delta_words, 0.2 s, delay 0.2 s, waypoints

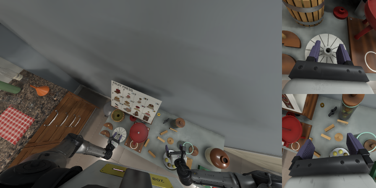R 239 784 -117, -2 77 64, 100 0 3, 94. L -216 979 -41, 39 49 78, 89 0 -45, 48. Base. Head 11 69. Camera 1023, 0 93 36, 100 0 0

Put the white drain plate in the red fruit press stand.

R up 1 tipaway 0 L right 1 down 10 away 3 tipnear 1 B500500500
